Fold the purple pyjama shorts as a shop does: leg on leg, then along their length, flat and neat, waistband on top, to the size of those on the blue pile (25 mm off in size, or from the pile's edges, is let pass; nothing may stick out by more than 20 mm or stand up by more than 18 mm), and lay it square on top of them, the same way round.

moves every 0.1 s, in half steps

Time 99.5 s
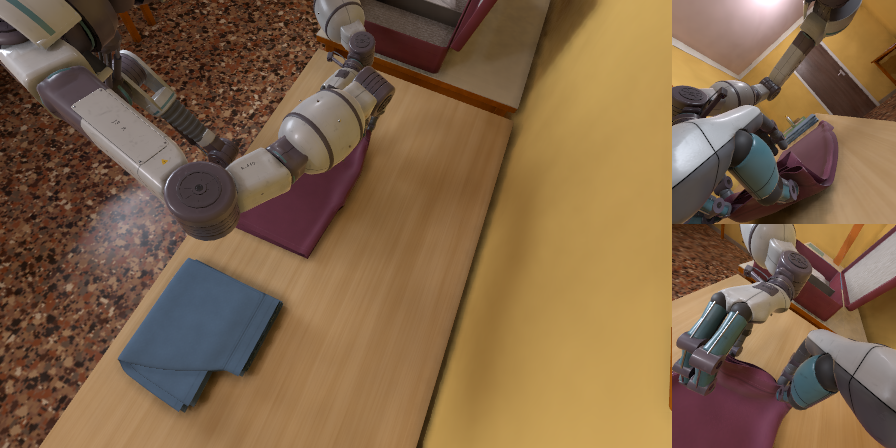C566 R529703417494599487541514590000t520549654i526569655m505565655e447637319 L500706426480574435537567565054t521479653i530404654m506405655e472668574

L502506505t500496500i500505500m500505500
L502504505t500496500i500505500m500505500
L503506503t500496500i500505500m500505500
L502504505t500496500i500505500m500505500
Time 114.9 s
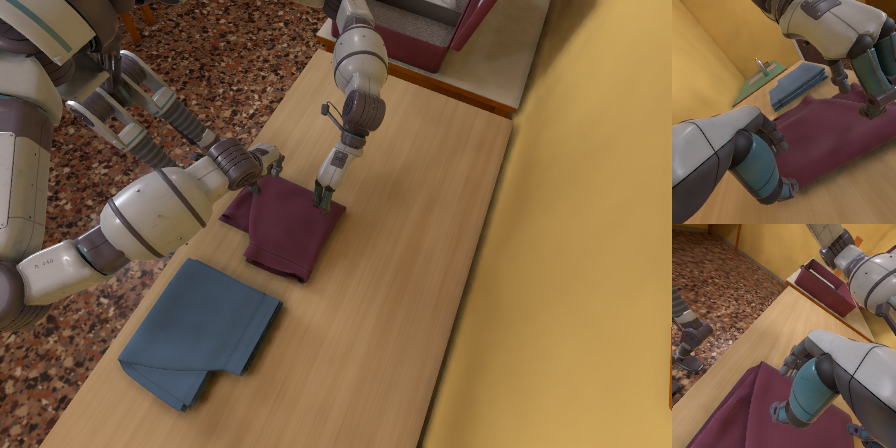C566 R459705372496600493541508591049t521523653i530593655m506593654e369646278 L502707362494599487541515590049t522477653i530408654m506407654e511658504

R518514545496500500500
R515512532497500501500e542508509
R510508522
R506504511
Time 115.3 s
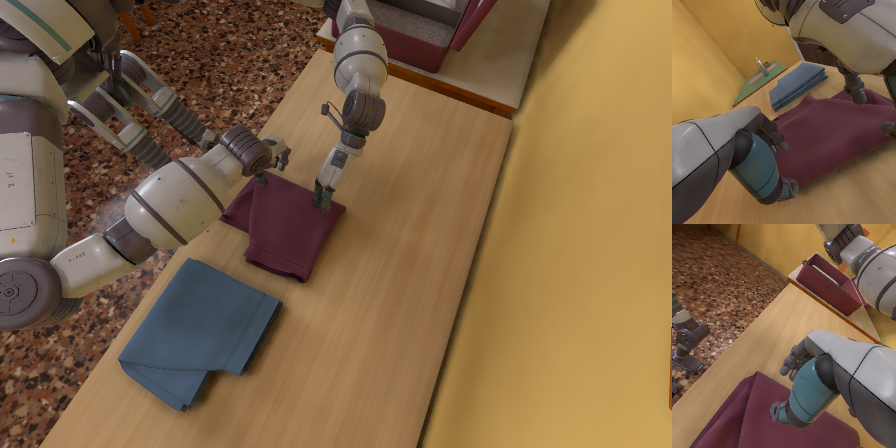C566 R462707380495599491541510591049t521523653i530593655m506593654e378648280 L502707362494599487541515590049t522477653i530408654m506407654e511658504

hold
R500500500498500499500
hold
hold
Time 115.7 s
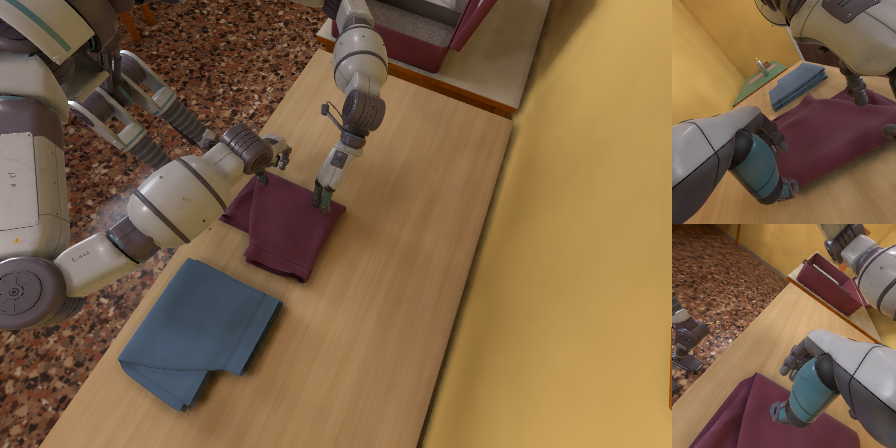C566 R462707380495599490541511591049t521523653i530593655m506593654e379649280 L502707362494599487541515590049t522477653i530408654m506407654e511658504

hold
R500502500 L500504500
R500506500 L500506500
R500512500 L500512500
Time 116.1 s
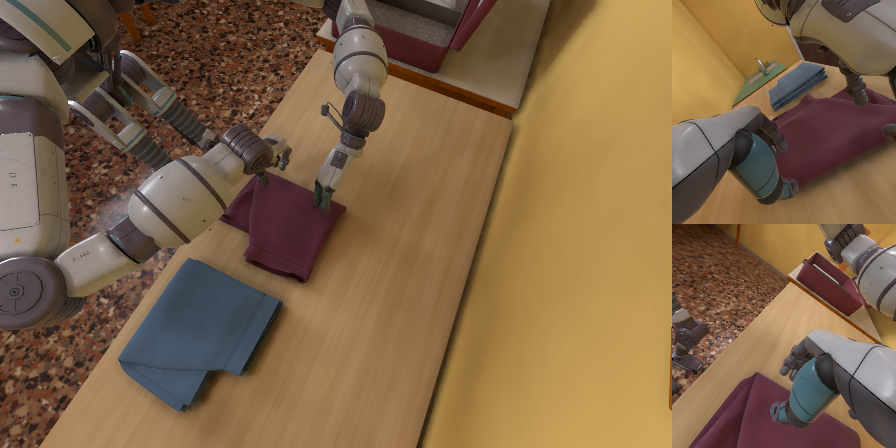C566 R462708380496599490541511591049t521523653i530593655m506593654e379649280 L502708362494599487541515590049t522477653i530408654m506407654e511658504

R500516500 L500514500
R500520500 L500520500
R500524500503500499500 L500522500
R500526500 L500526500
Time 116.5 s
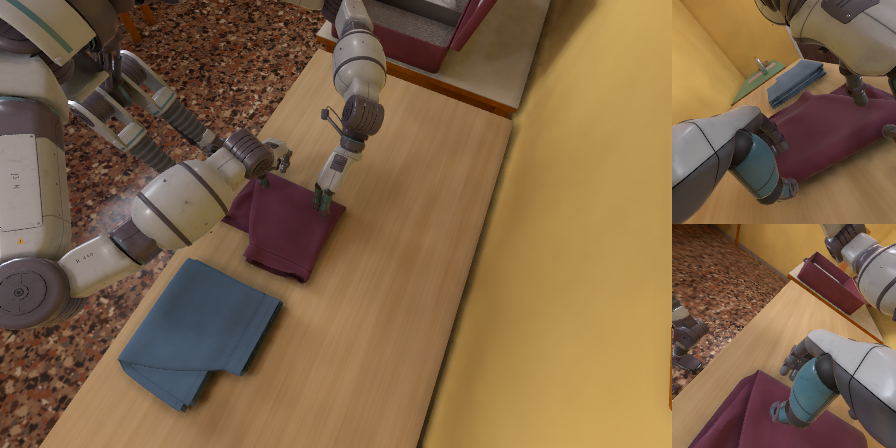C566 R462712380496600491541510591049t521523653i530593655m506593654e378651280 L502712362494599487541515590049t522477653i530408654m506407654e510660504

R498524499 L500524500501500498500
R500522500 L500524500
R500522500 L502520501
R500518500 L502518501e498502499
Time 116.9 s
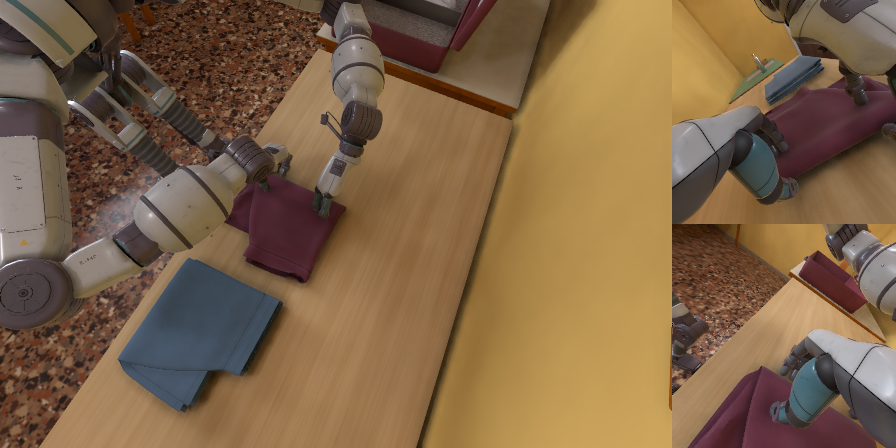C566 R462717380496600491541510591049t521523653i530593655m506593654e378653281 L502717362494599487541514590049t522477653i530408654m506407654e510663504

R500514500 L500514500
R500510500 L500510500
R500510500 L500510500502500501500
hold
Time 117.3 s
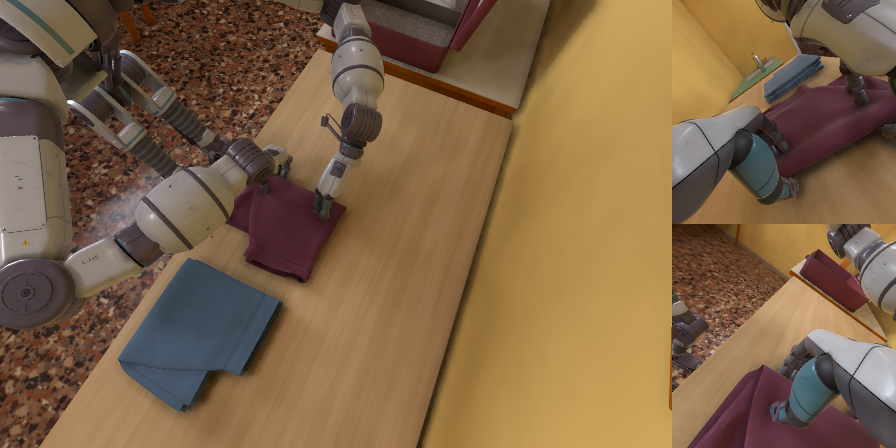C566 R462719380496600491541510591049t521523653i530593655m506593654e377654281 L502718362494599488541514590049t522477653i530408654m506407654e509663503

L500504500
R500502500t500499500 Li500499501m500500501
hold
L500504500
hold
R501502498503500499500t500503500i500496500m500497500 Lt500497501i500504500m500504500
R498504495505500498500t500505500i500495500m500495500 L499504497t500496501i500506500m500506500
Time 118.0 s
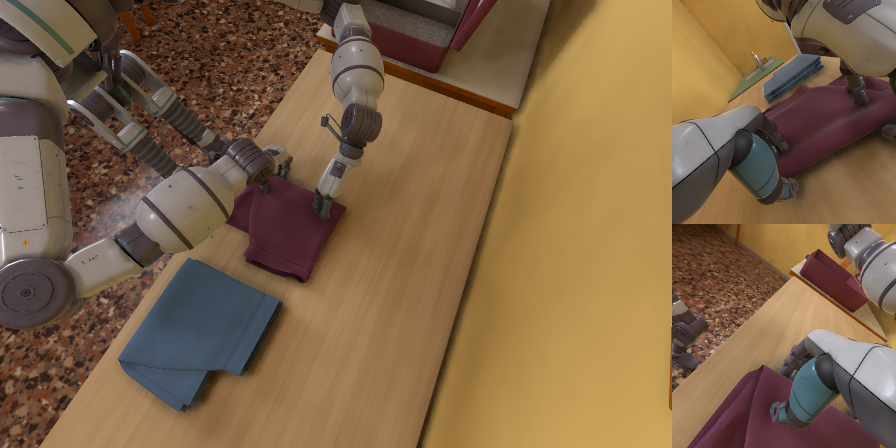C566 R462719380496600491541509591048t521523653i530592655m506592654e377654281 L502718362494599488541513590048t522477653i530408655m506408655e510663503

R497504492i500495500m500495500 L498506495498500499500t500495500i500506500
R497504492t500504500i500494500m500495500 L497506492497500501500t500494500i500506500m500506500
R498504495500500500500t500504500i500494500m500495500 L499506493497500503500t500494500i500506500m500506500
R498504495499500502500i500494500m500495500 L498506495495500502500t500495500i500506500m500506500
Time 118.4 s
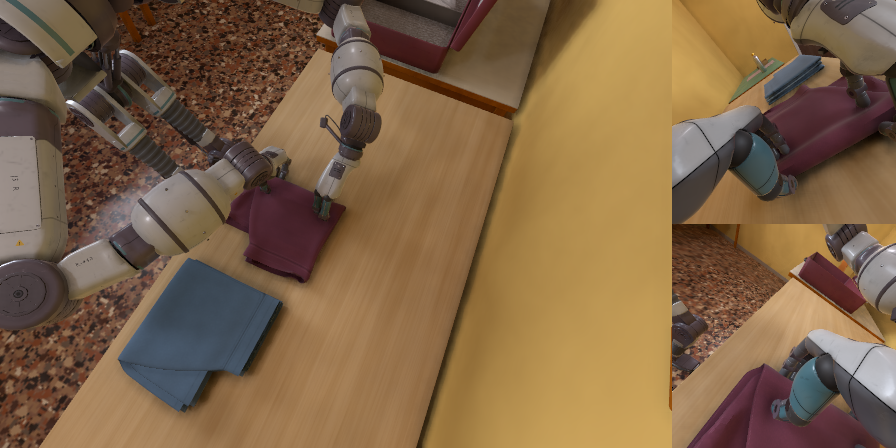C566 R462719379497600493541508591037t521528653i529585655m506586654e375654281 L501718361494599487541515590037t522472654i530415655m506415655e509663503

R498504495t500503500i500494500m500495500 L498506495495500502500t500494500i500507500m500506500
R499504493497500501500t500504500i500494500m500495500 L498506495495500502500t500494499i500507499m500507499
R497504492497500501500i500494500m500495500 L499508493494500504500t500493499i500507499m500506499
R497504492497498501500t500503501i500493500m500495500 L498508495494500504500t500494499i500507499m500506499
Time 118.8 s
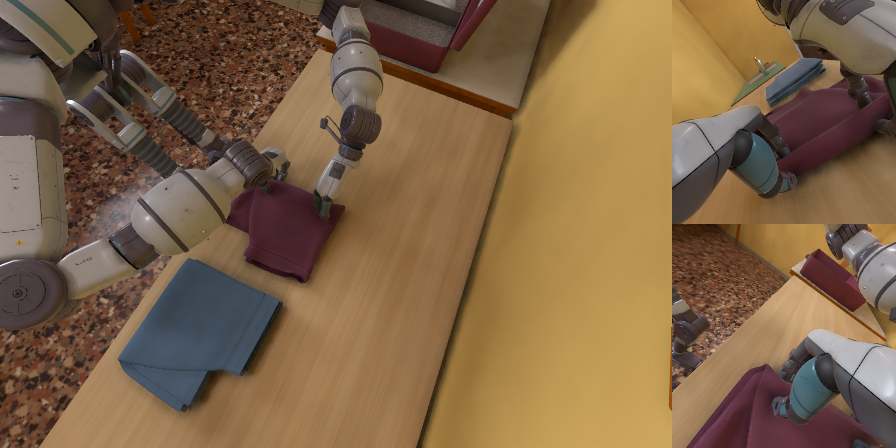C566 R461719378496599491541510591028t521532653i529579655m506581655e375653281 L501718360493598483540518590025t522467653i530422655m506422655e509665503

R497504492497500503500t500504500i500493499m500494499 L498506495492500503500i500505500m500505500
R499504493497500503500t500504500i500492499m500494499 L498508495492500503500t499495500i500505500m500505500
R499506493497500503500t500506500i500492499m500494500 L500508496490498504500t499495500i500505500m500505500
R499506493495500502500m500495500 L500508496489498506500t499495500i500506500m500505500
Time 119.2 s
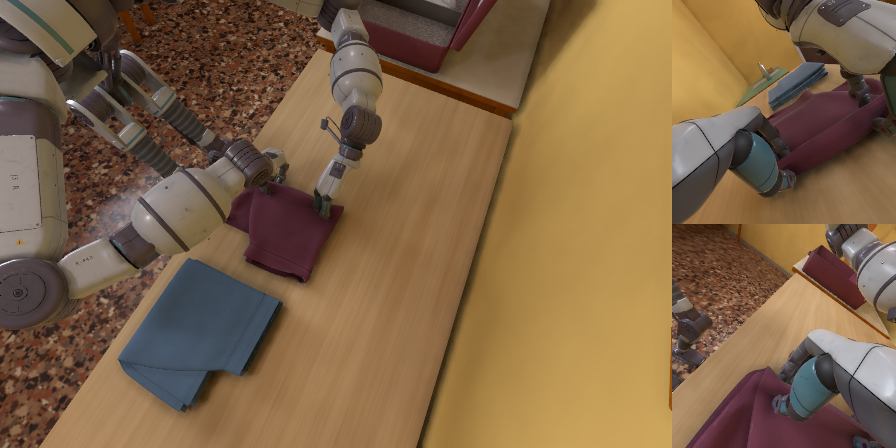C566 R461719377495599488541513590020t521534653i529573655m506576655e376653281 L500718359490597478540524589017t522465654i530427655m506427655e507668504

R497504492494500504500t500506500i500493500m500494500 L499510493489500506500t499493500i500506500m500506500
R497504492492500503500t500501499i500497499m500493499 L499510493490500504500t499493499i500507499m500506499
R499506493492500503500t500501499m500492499 L499510493t499498499i500508499m500507499
Rm500492498 L499510493i500505499m500507499
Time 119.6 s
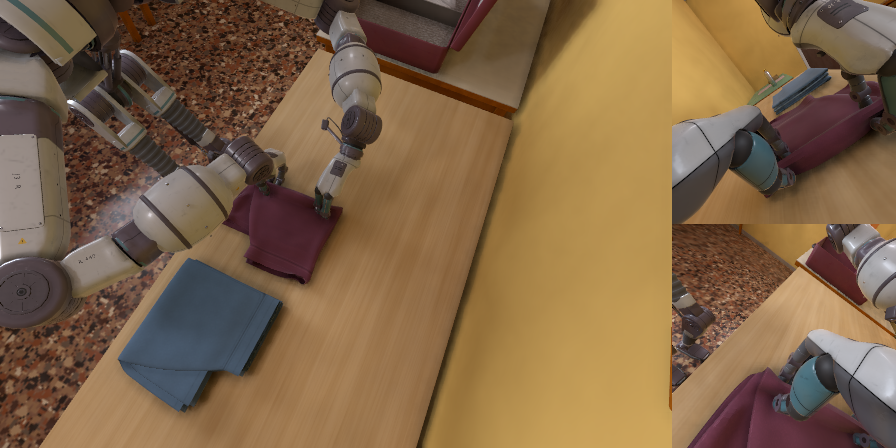C566 R460719376493598483541518590017t521534654i529570655m505572656e378652281 L500718358488595473539530587012t522463654i530431656m506432655e506671506

Rt501509498i500493498m500496498 Li500503499m500507499
R497504497499500502500t502523494i500485495m501493496 Lt500495499i500505499m500502499
R499504497t504536488i499477491m501489494 Lt501481496i499513496m500505497
Rt504538485i499476489m501487493 Lt502467490i499522491m501509494
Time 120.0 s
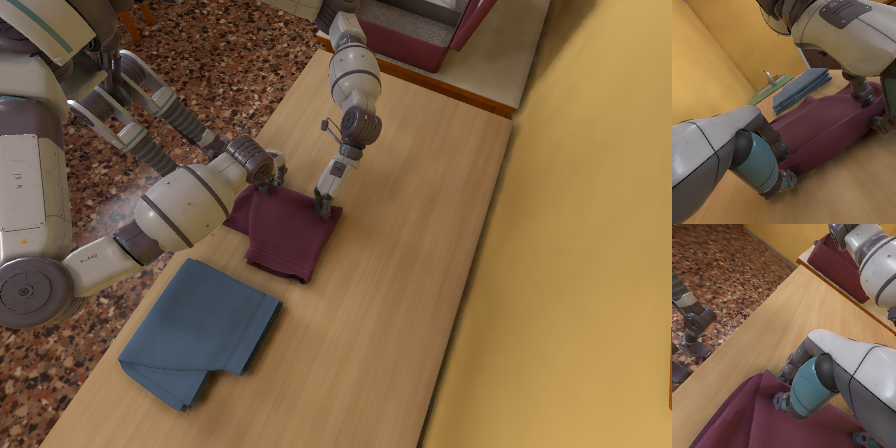C566 R460719375492598482540520589008t521539653i529565654m506569654e378652281 L500718358488595473539530587010t522465654i530434656m506434655e506671506

Rm501488494 Lt504458484i498527487m501513493
Rt505536485i502477489m501489495 Li498527487m501513493
hold
Rt504536485i499476489m501488495 Lt504459483m502512494
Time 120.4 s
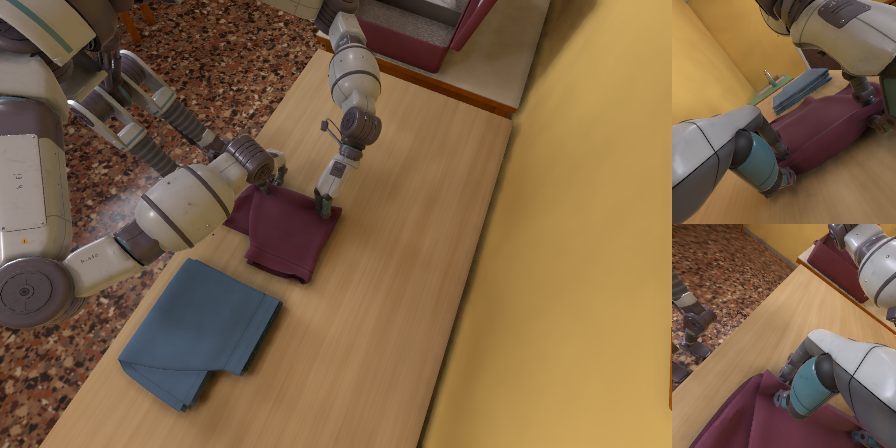C566 R460719375492598482540520589005t522540653i530565654m506567654e379652281 L500718358488595472539530587006t522462654i530435655m505436654e506671506

Li498527487m502513494
Rt504537485i498475489 Li499528487
Rm500487495
Rm500487494 Lt504459483
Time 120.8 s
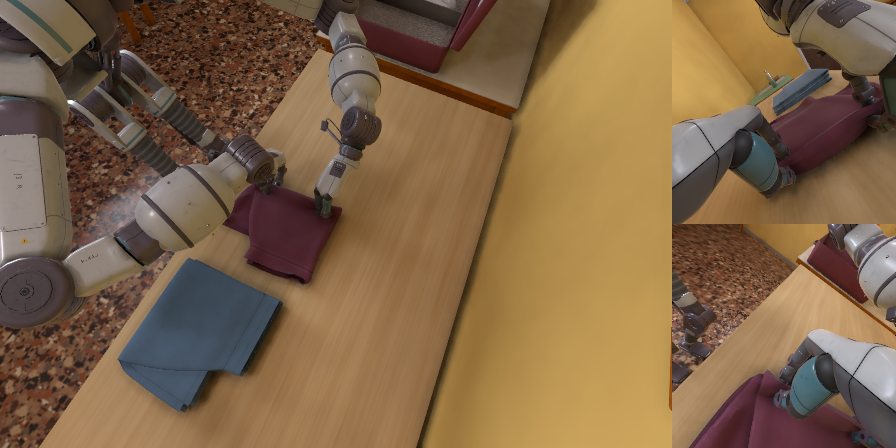C566 R460719375492598482540520589005t521540653i530564655m506566654e379652281 L500718358488595472539531587006t522462654i530435655m505437654e506671506

Rt505539484i498475488 Lt504458483i498528486m502513493
Ri498475488m501487494
hold
R497500497i498474488 L501504498
R495494496 L502498496
R496484494t505540484e498484495 L502486494503500499500e508484492
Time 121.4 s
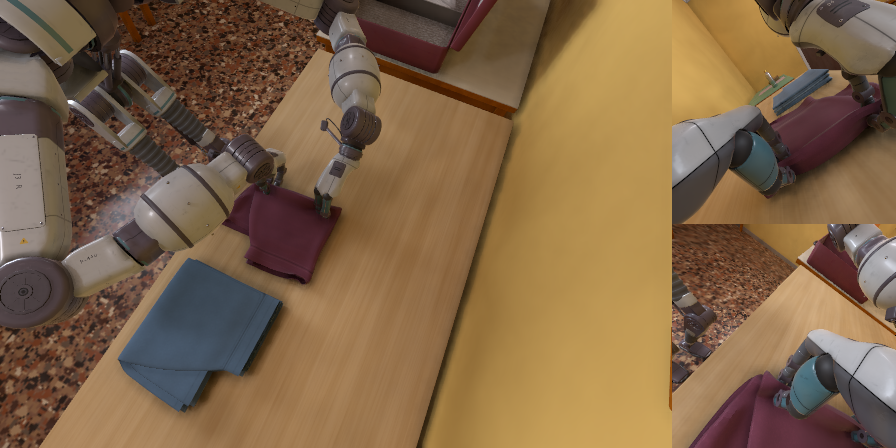C566 R460718375492598482540519589005t521539653i530563655m506566655e378652281 L500717357488595472539530587005t522462654i530436655m506437654e506671506

R494474493499500502500m500486493 L501474494e513474490
R493464491t505541483i498474487 L499462491505500498500i498528487
R491458490 L497456488505500498500
R491454485500500500500t505542483i498473487 L496450483505500498500m501513493
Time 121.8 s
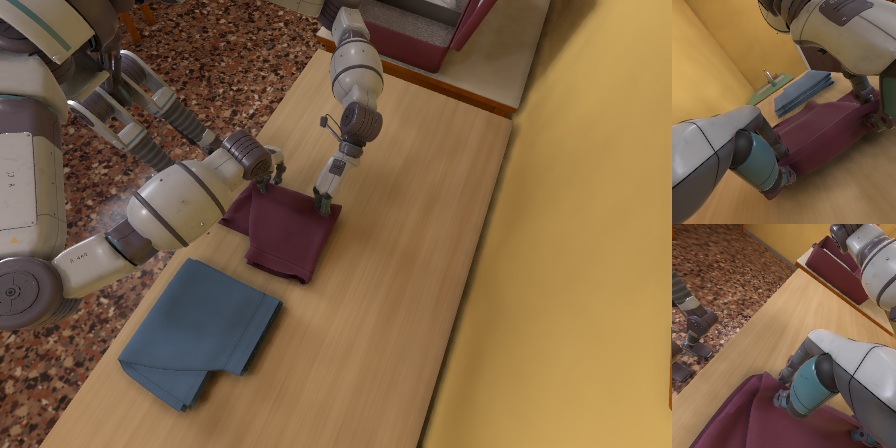C566 R459712373492598482540520589004t521539654i530563655m504565654e377648280 L499711356489596475539527588005t522462654i530436655m506437654e509666503

R489454485503500499500 L495452481505500498500t504458483m501514493
R488458482 L495456481506500496500t504457483
R489462480m503486494 L493460480
R490466483502500501500m503486493 L495466481503500497500t504456482
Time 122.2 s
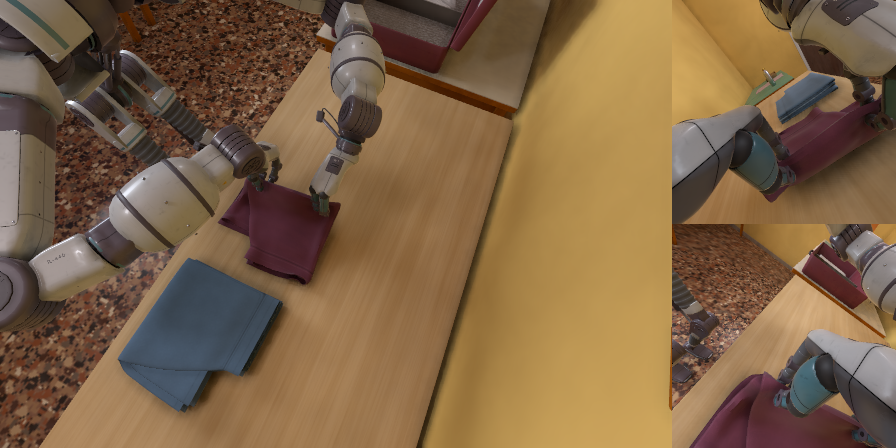C566 R458703370493598483540518590004t521539654i530563655m504565655e372644278 L497702352490597479540523589004t522462654i530436655m503439654e511660498

R491472485i498472487m503485493 L496470483503500497500
R492480488502500501500t505543482 L497478486e508476482
R494486493 L498484488503500499500
R495492496 L501490494
